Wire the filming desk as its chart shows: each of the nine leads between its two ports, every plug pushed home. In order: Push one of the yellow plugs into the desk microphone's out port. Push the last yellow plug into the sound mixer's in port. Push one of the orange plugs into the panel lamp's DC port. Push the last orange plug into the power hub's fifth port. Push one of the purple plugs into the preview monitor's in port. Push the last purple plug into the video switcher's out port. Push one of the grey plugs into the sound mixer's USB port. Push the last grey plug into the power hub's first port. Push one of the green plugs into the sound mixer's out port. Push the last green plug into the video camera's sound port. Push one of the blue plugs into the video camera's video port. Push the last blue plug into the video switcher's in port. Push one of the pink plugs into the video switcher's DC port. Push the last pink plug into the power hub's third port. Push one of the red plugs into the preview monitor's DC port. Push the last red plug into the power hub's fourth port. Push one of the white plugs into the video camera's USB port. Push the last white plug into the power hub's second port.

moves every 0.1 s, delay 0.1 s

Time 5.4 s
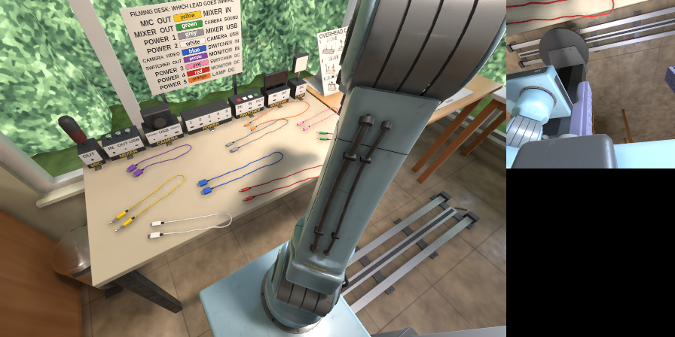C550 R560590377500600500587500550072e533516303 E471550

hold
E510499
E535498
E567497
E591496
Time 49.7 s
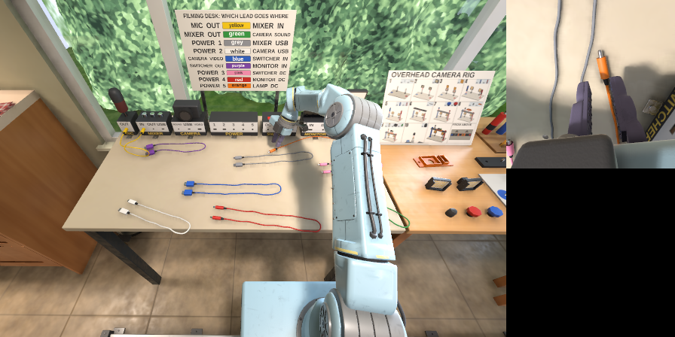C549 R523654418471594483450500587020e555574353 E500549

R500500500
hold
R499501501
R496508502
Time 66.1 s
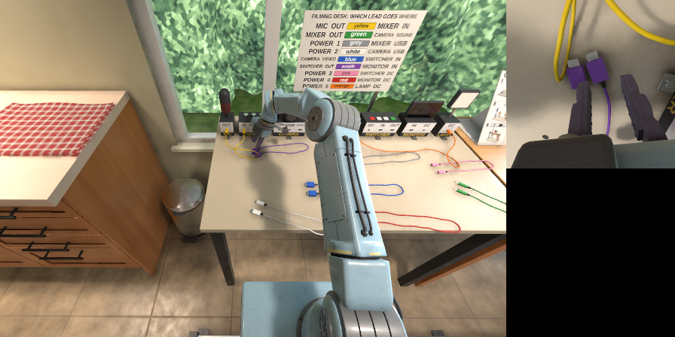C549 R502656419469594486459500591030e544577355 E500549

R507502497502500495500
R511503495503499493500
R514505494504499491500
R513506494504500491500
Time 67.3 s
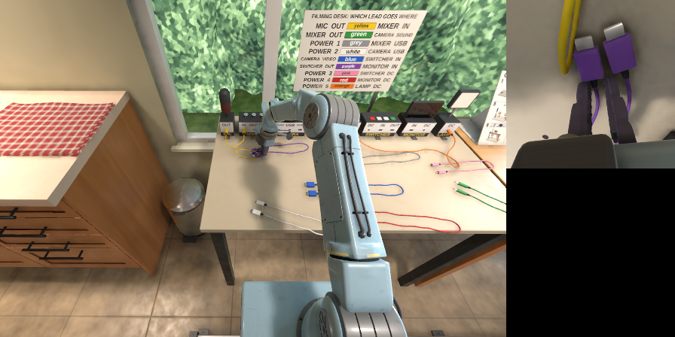C549 R509665416487599494458500591014e542573353 E500549

hold
hold
hold
R501500500
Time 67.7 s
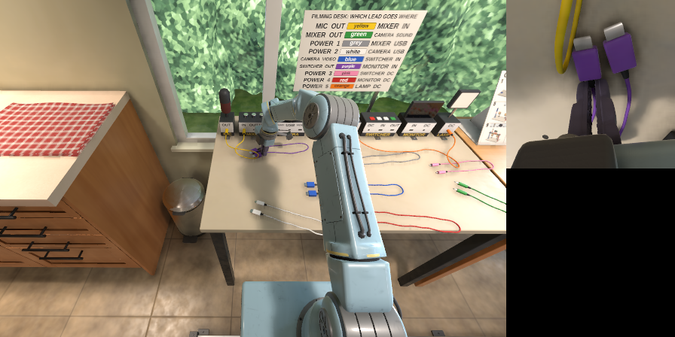C549 R509665416487599494458500591005e542573353 E500549

R504499496
R506499491
R507499489
R507500490500500500510
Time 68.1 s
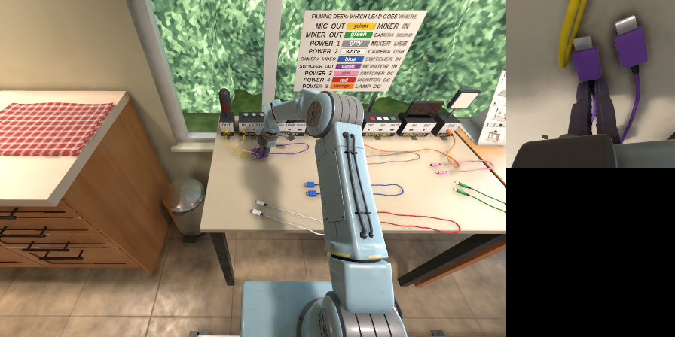C549 R511664413487599494458500591005e543571352 E500549

R505500494500500500508
hold
hold
R500499500
R500494499
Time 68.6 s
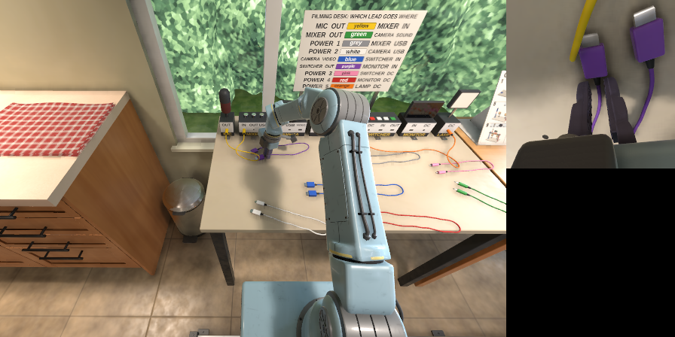C549 R513664411487599494459500591014e545568351 E500549

R500488499499499501506
R494483504498496504500
R488482510497494507513
R484486513495492509500
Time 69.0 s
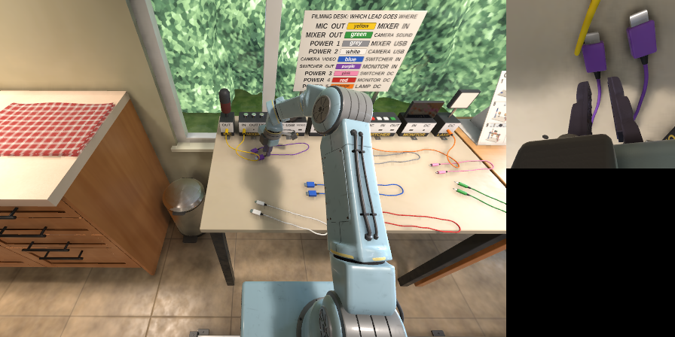C549 R512659412484598492456500590020e546567350 E500549

R483491513494492509504
R486495511496493507500
R491497506497496505500
R496498503
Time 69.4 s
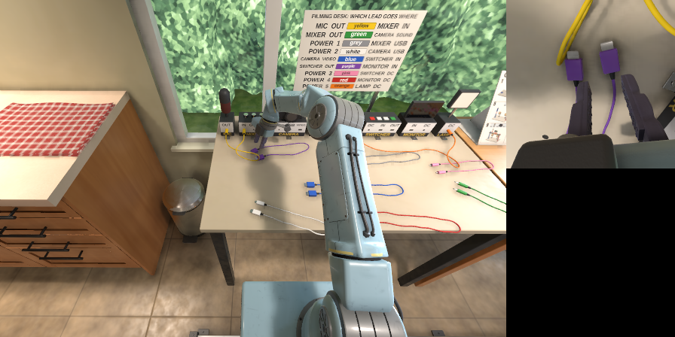C549 R506655417475595484447500585030e545576354 E500549

hold
hold
R500500500500499500500
R500500500
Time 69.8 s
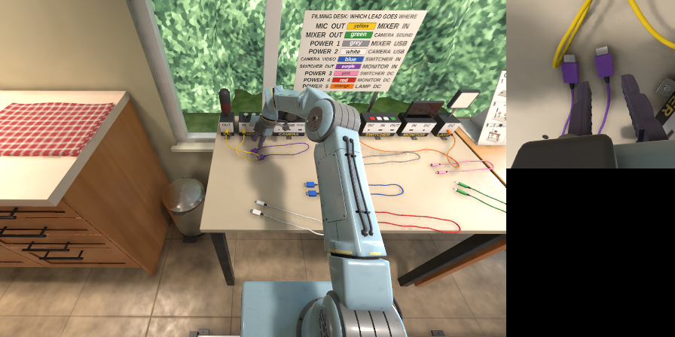C549 R504654418472594481445500584030e545578355 E500549

R500500499500500500500
hold
R500500500
R499502501
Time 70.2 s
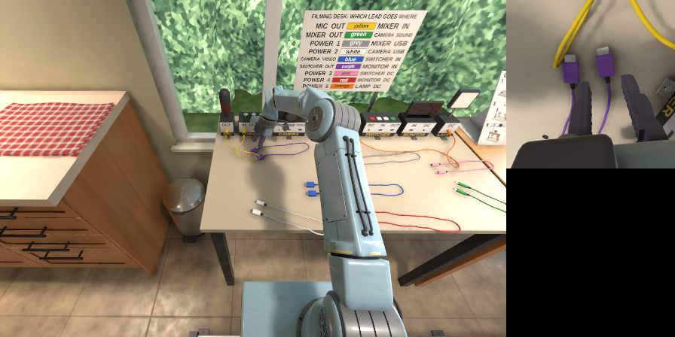C549 R504654418472594481444500583030e545577355 E500549

R496509501
R494516500
R495518500
R498517500
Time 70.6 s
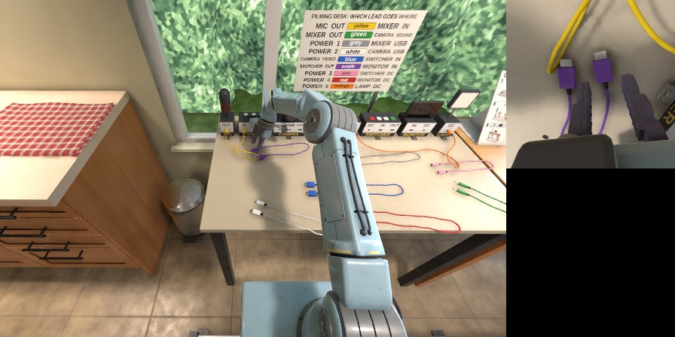C549 R503658418472594481445500583030e544580356 E500549

R499514501
R499510502
hold
R500501500
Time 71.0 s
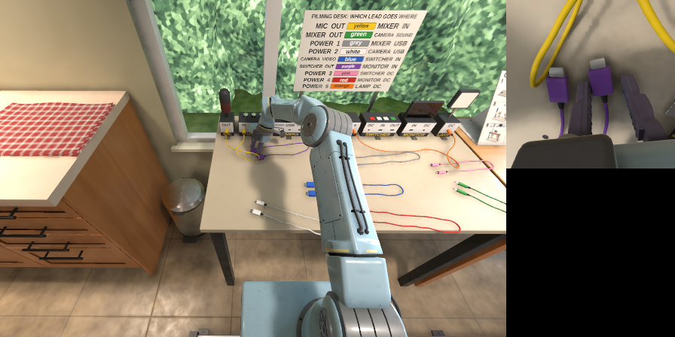C549 R502664418472594481445500583030e543584358 E500549

R500500500500500500470
hold
hold
hold
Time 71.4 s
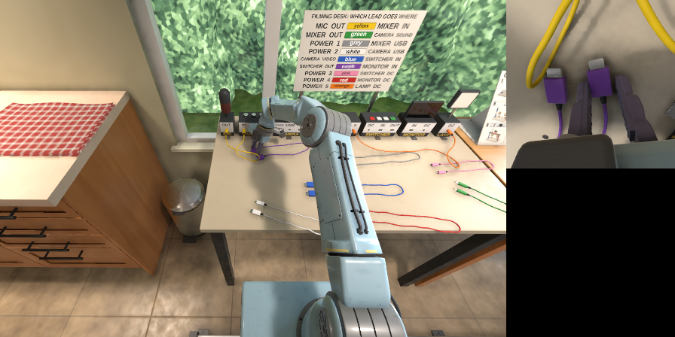C549 R502664418472594481445500583025e543584358 E500549

hold
hold
R500499499
R500491498
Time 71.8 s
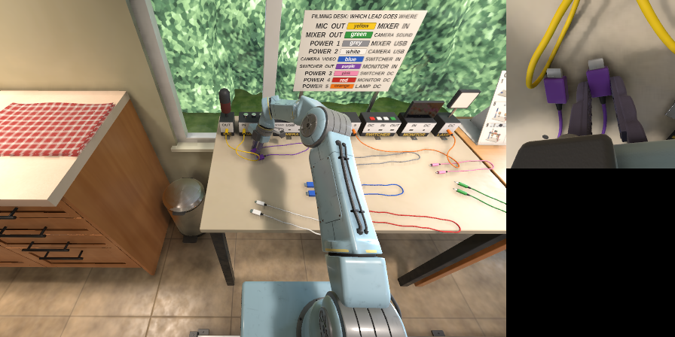C549 R502664418472594481445500583020e543584358 E500549

R500481496
R500471493
R500465491
R500470493
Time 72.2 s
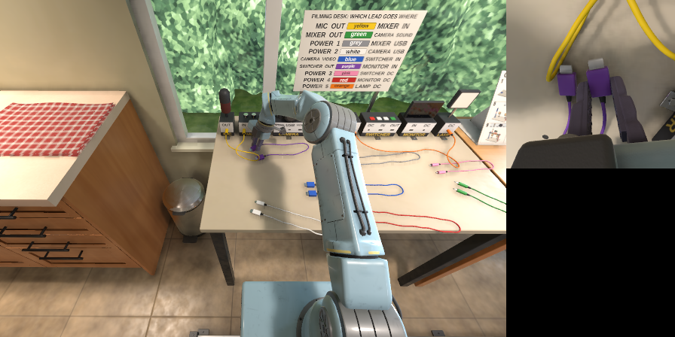C549 R502657417472594481445500583020e544578355 E500549

R500479495
R500490497
hold
hold
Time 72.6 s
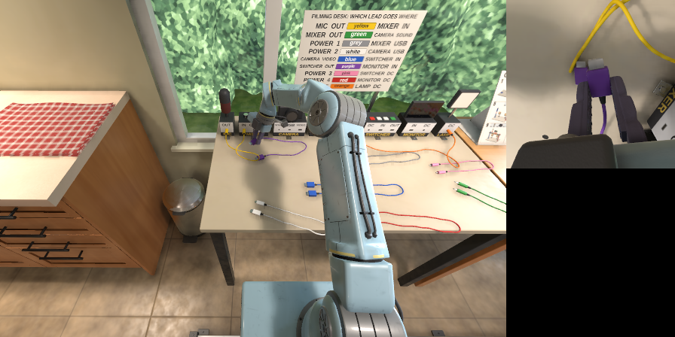C549 R502647414472594481445500583020e545571352 E500549

hold
B500497500
B500489500
B500477500
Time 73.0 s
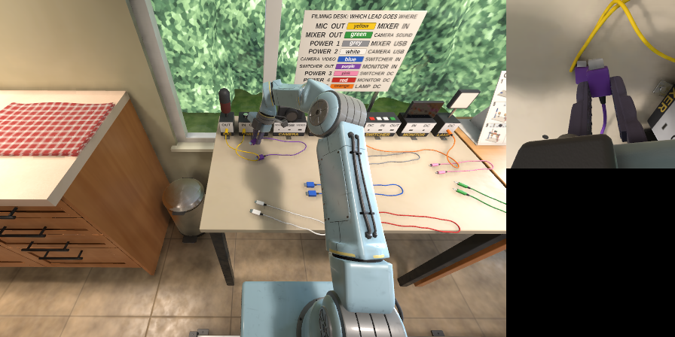C549 R502647414472594481444500583020e545571352 E500549

B500466500
B499456500
B499449500
B500443500
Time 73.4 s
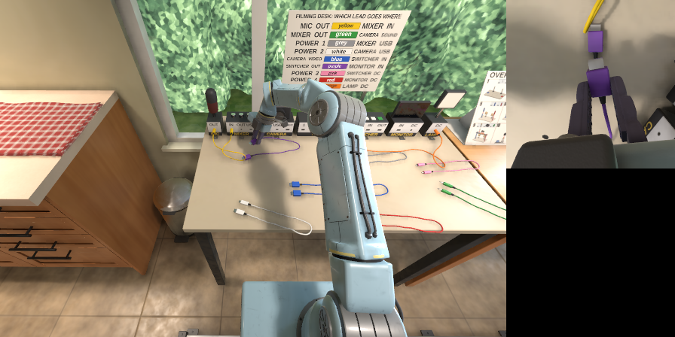C549 R502647414472594481444500583020e542571353 E500549

B500439500
B500438501
B500440501
B500442500
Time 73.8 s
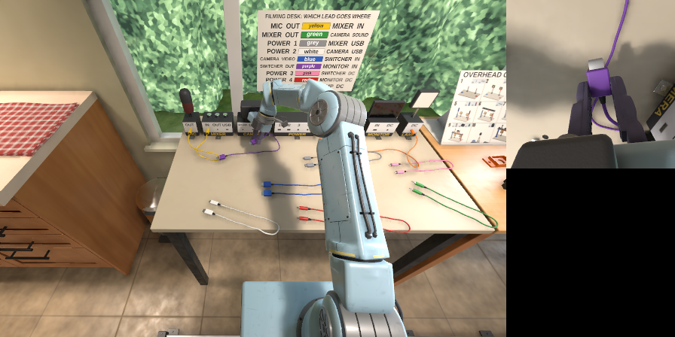C549 R502647414472594481445500583020e541571352 E500549

B500449500
R499500500 B500457500
B499466500
B499477500
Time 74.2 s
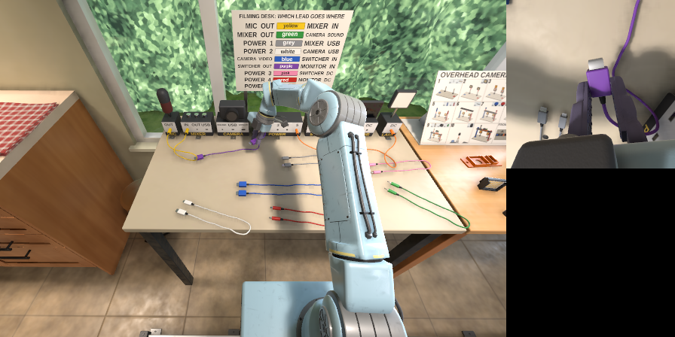C549 R502647414472594481444500583020e542571352 E500549

B501488500
hold
hold
hold
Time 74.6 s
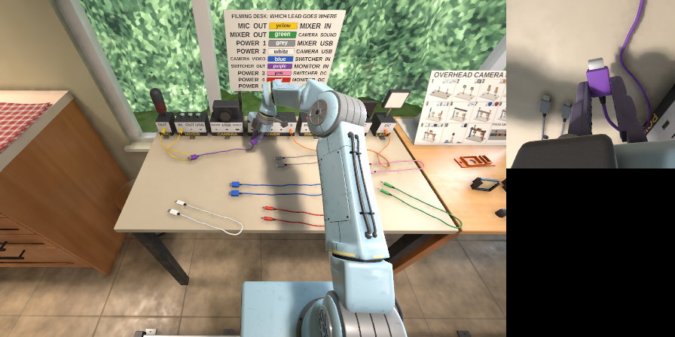C549 R502647414472594481444500583020e545571352 E500549

hold
hold
R501500500500501500500
R509499501501506498500
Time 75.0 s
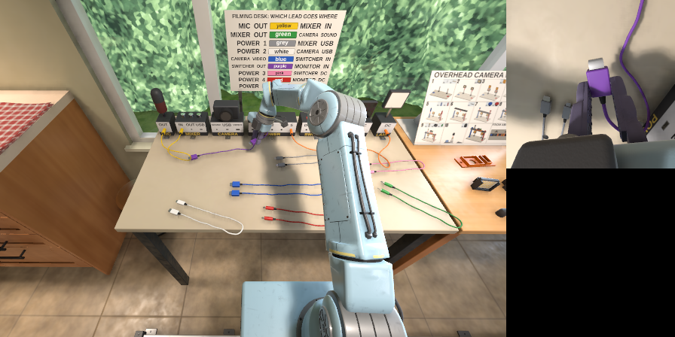C549 R502647414472594481445500583020e544571352 E500549

R519499501502512496500
R533498502503520493500
R545498503504527490500
R552498503503531488500
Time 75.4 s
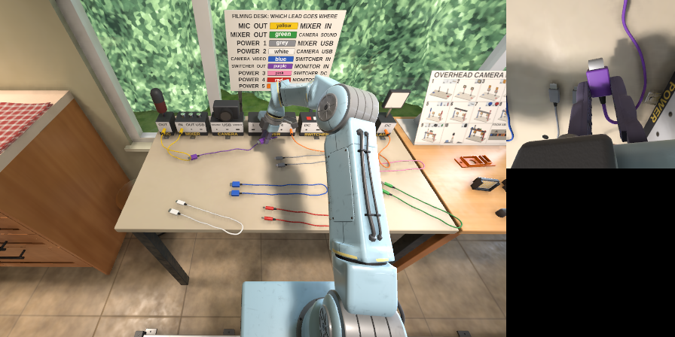C549 R510647415475596489461501592020e548566350 E500549

R556499504502534487500
R559501504500536487500
R561501504499537488500
R563501505499538492500
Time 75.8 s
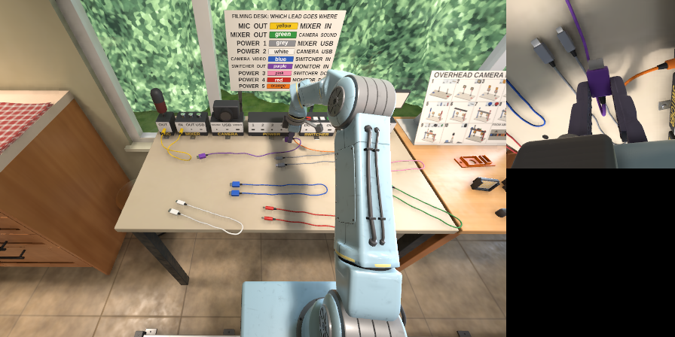C549 R538647417493600500519501598020e550558345 E500549

R563501505499538497500
R563502505502539502500
R562502507505539505500
R560502508508537507500
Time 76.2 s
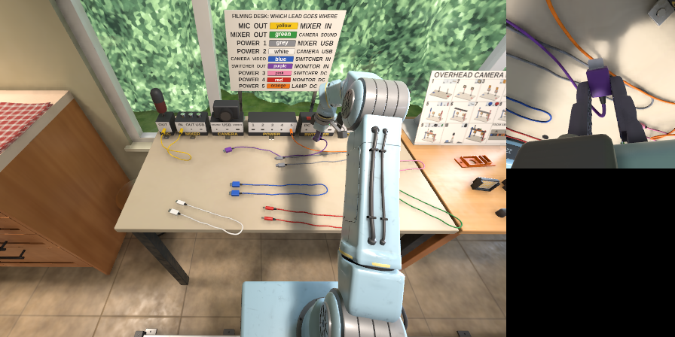C549 R566647419496600504571500571020e558559345 E500549

R559505510511536507500
R558508510513535505500
R554510511513533503500
R544513520511527501500
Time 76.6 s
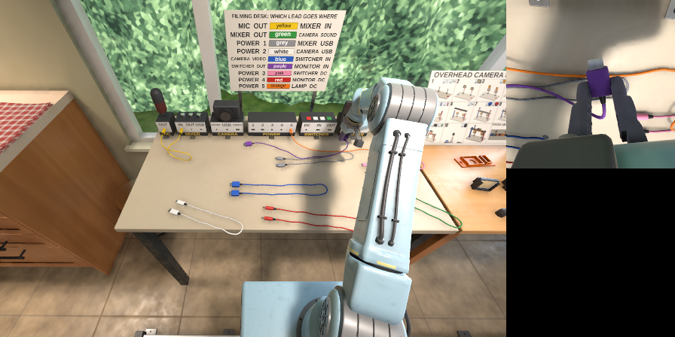C549 R592650424494597524597500523020e571561343 E500549

R529515528507518500500
R513513527503509500500
R504508520
R499504511501500500500
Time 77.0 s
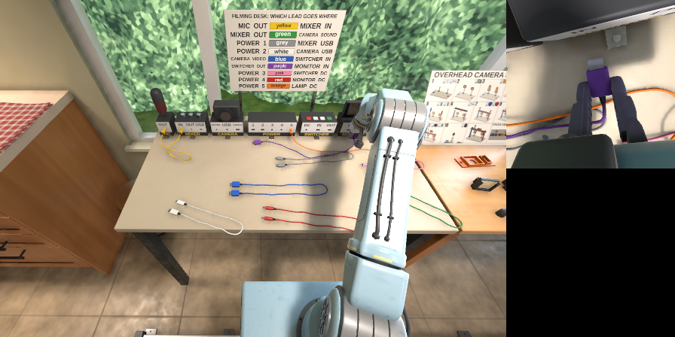C549 R603655434500595532600500499020e575572348 E500549

hold
hold
R500499500
R500500501
R499500503
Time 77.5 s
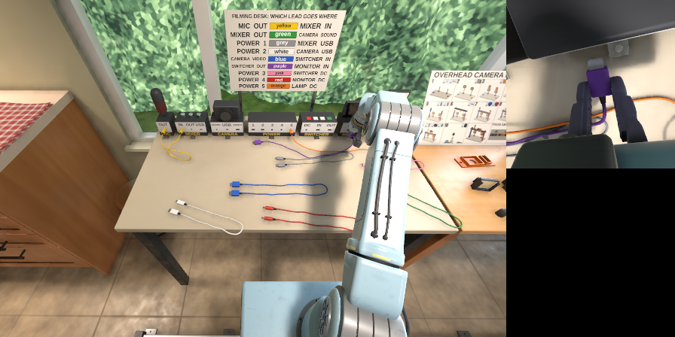C549 R603656436500594533600500499020e576575349 E500549

R499500505501499500500
R499499506
R500500505
R500501505
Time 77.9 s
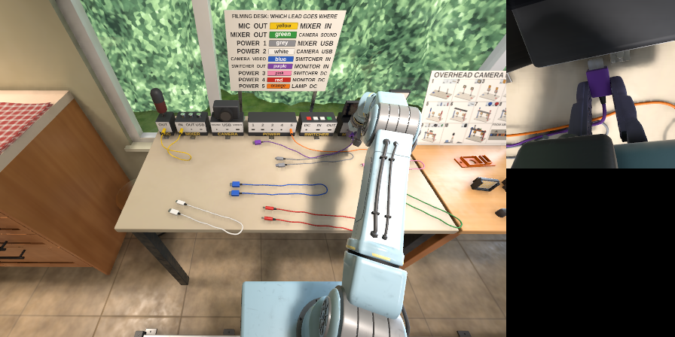C549 R602656438500594534600500500020e576576350 E500549

R500500505
R500500506
R499500506
R500500507
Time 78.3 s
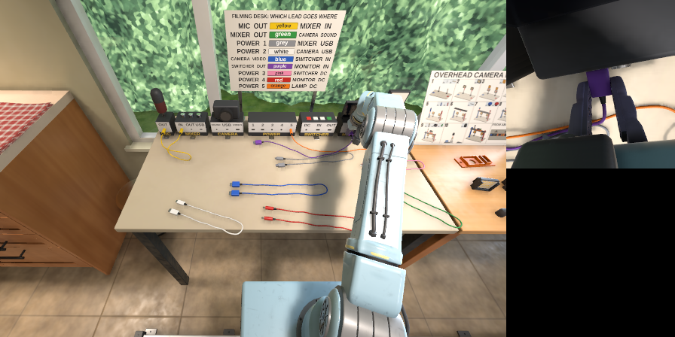C549 R602656440499594533600501500020e576579351 E500549

R500500509
R500500509
R500500509
R500500508
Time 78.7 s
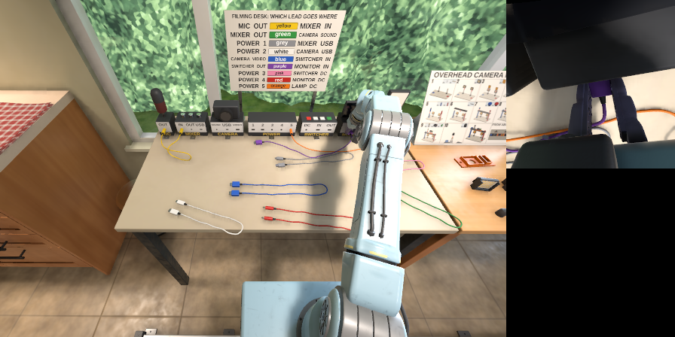C549 R602656441500594533600501500020e575582352 E500549

hold
hold
R500500505
R500500502502500499510
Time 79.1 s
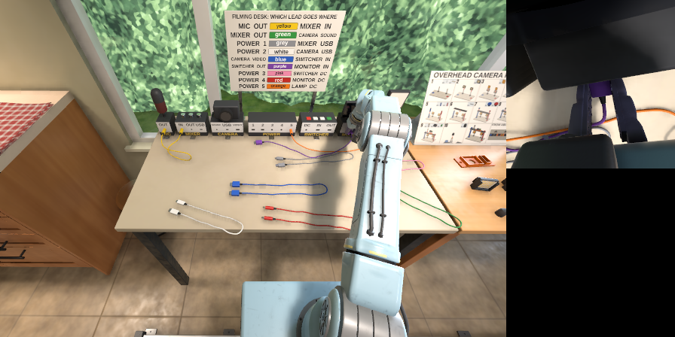C549 R602656442499595532600501500020e576582353 E500549

R500500502502500499509
hold
hold
R500498499
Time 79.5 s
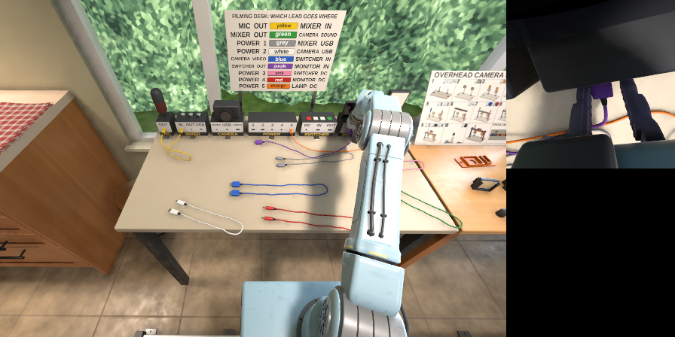C549 R602656442500594534600500500029e575581352 E500549

R499492496
R497483490
R494476478
R487474470499500500494
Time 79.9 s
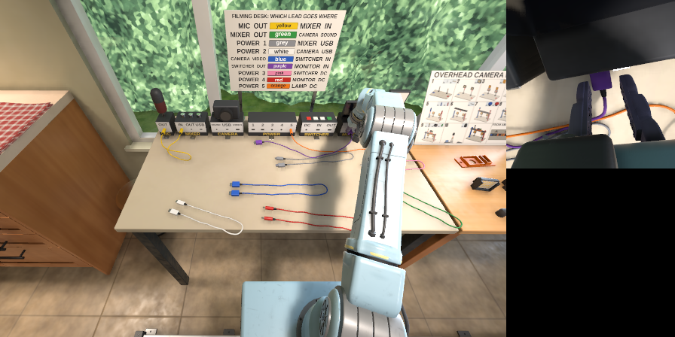C549 R602652440500594534600500500029e575576350 E500549

R467483478498500500500
R446495491496500500491
R437502498495500500500
R437501499496500500496e457493503
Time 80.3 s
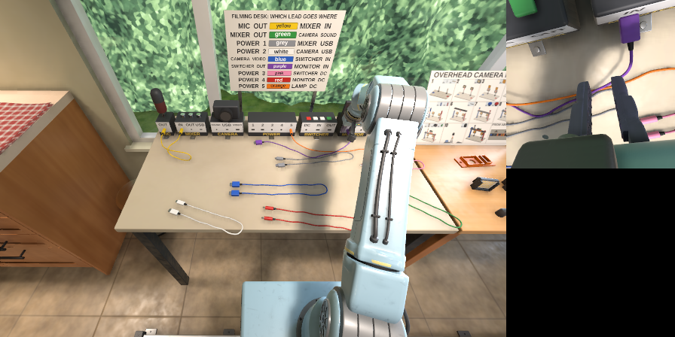C549 R588645431500595532600500500019e566561344 E500549

R438501499496500500500
R436502498495499500500
R436501498496500500500
R438501498496500500500
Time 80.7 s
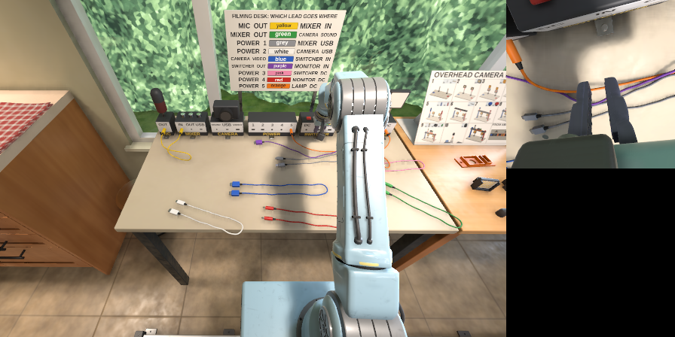C549 R560646430500597525600500500015e548559345 E500549

R437502499496500500500
R438502499496500500500
R437501498496500500500
R438502499496500500500
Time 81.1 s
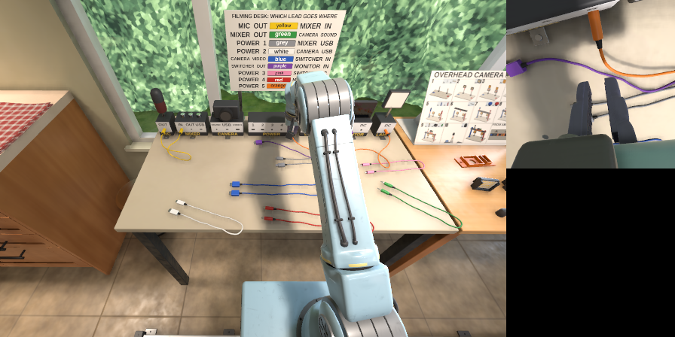C549 R533646429500598520600500500015e531560345 E500549

R444507501497500500500
R454513503498500500500
R467513504
R480511504
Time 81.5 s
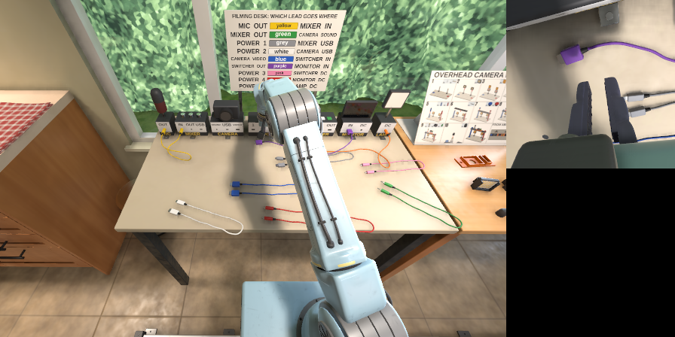C549 R511648429501599516600499500015e518568346 E500549

R492506503
R498502501
hold
hold
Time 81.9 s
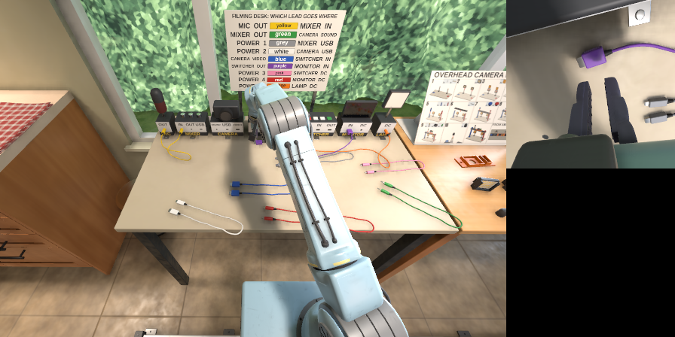C549 R503652430501599515600500500015e515572348 E500549

hold
hold
hold
R499500500
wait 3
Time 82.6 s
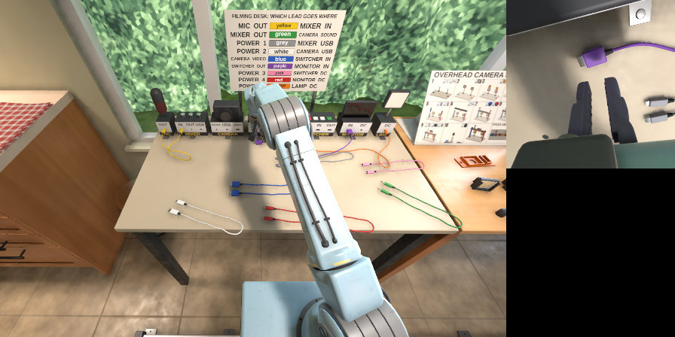C549 R503652430500599515600500500015e515571348 E500549

R500502504503500500500
R500504508506500500500
R500506512510500500500
R501507515513500500500
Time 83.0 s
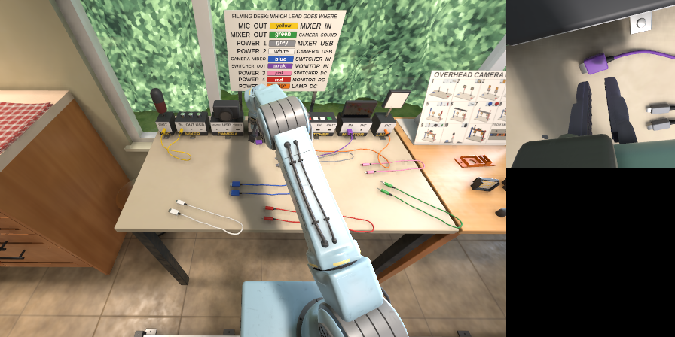C549 R503653432500598519600500500015e515571347 E500549

R500508516514500500500
R500509516514500500500
R500513512511500500500
R501517507507500500500
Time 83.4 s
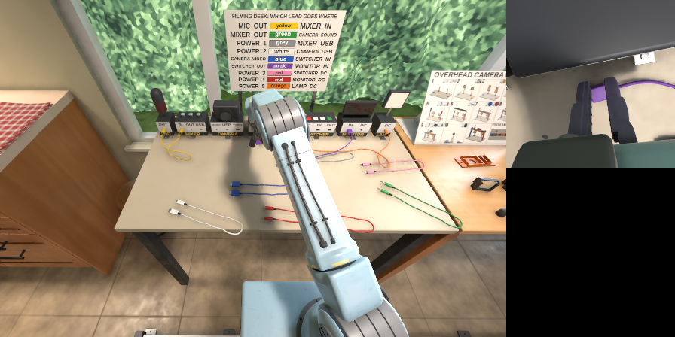C549 R503657439500592540600500500015e513572347 E500549

R500517503
R500513500
R500507497498501500500
R500503494496501500500
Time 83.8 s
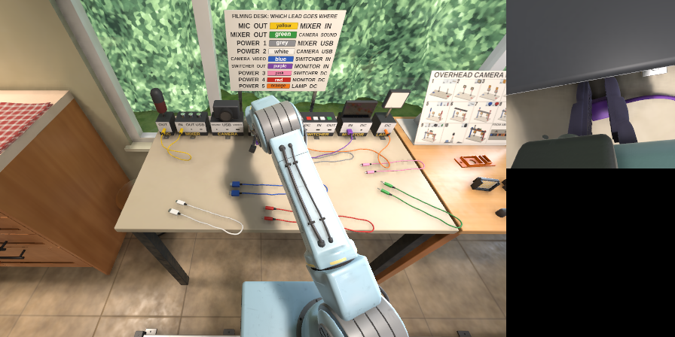C549 R503664440500590544600500499015e513575348 E500549

R500500493494501500500
R500500492494502500500
R500501492494503500500
R500501492493502500500
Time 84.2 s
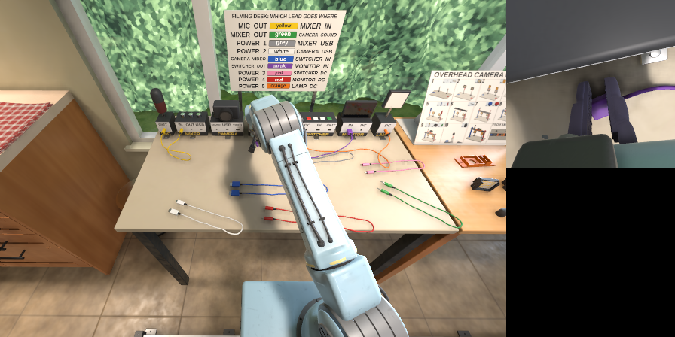C549 R503664437501593536600500497015e512575349 E500549

R501501493493502500500
R500500492494502500500
R499501492494502501500
R500501492494502501500
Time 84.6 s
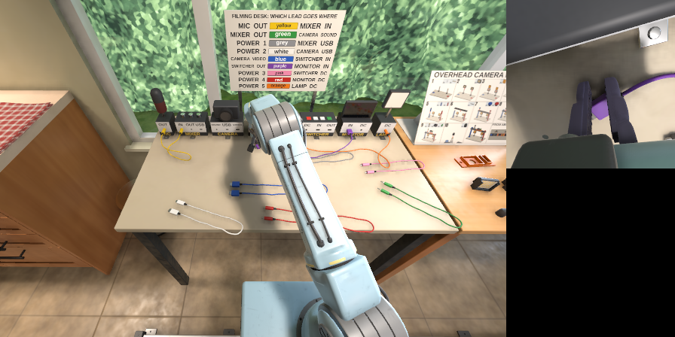C549 R503664434502596528600499494015e512576349 E500549

R501501492494502500500
R500500492494502500500
R500501492494502501500
R500501492494502501500
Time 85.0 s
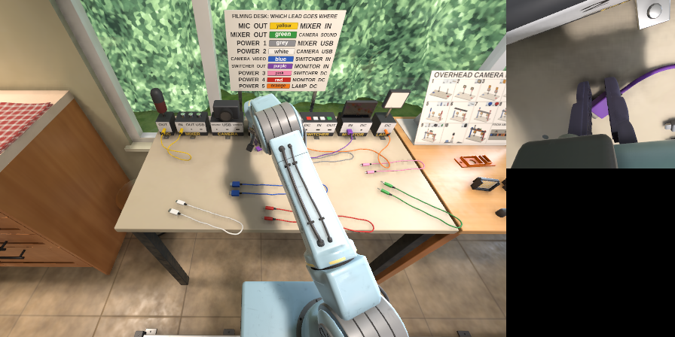C549 R503664430502598518600500491014e513576349 E500549

R500501493494502501500
R499499494495502500500
R500492497497501500500
R500484499499498500503
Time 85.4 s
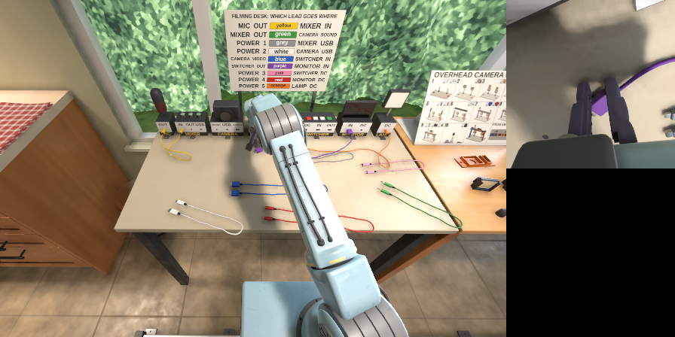C549 R503664428502599511599500488015e513577350 E500549

R501480499499489500500
R501481496497480500508
R503486493497470500500
R504494490498463500504
